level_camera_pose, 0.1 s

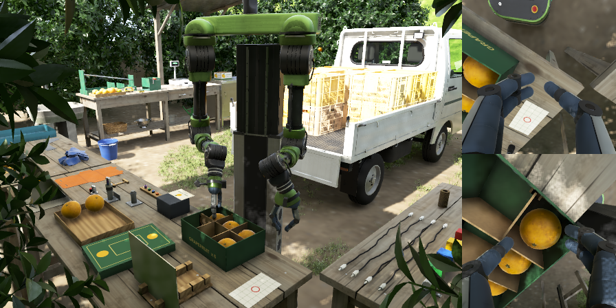R -68 659 1315, 0 100 3, 8 -3 100, 74, tips 0 -46 145, 12 44 147, -12 46 147. L 186 646 1149, -10 99 3, 93 10 -35, 14, tips 0 16 145, 12 -15 147, -12 -15 147. Base. Camera 1590, 0 30 95, 100 1 0
R483665579500600503508497600074t500500500i500500500m500500500 L547661537490599503593510465014t500500500i500500500m500500500 B500500500

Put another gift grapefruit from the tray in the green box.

R478657581501600503519496598076t500499500i500501500m500499500 L547661537490599503593510465013
